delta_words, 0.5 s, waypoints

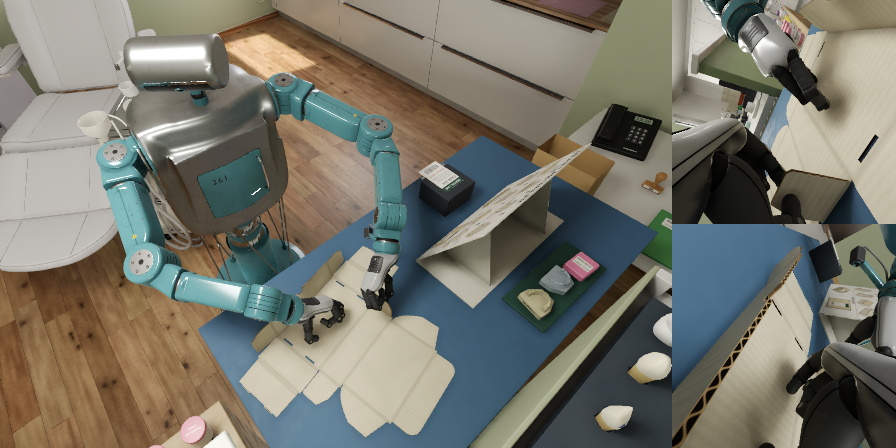R -71 890 389, 25 92 -30, 77 0 63, 37, tips 15 11 113, 15 84 115, 6 43 75. L 64 852 427, 26 87 -42, 60 20 78, 0, tips 17 -31 109, 20 -46 105, 7 -44 68. Base. Camera 898, -5 77 63, 100 6 0

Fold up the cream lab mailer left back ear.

R right 1 down 21 away 1 tipleft 2 open 10t501498501i502516502m500500500 L right 7 down 11 away 2 tipaway 1 tipright 6t501489491i503512491m500500495 B500500500
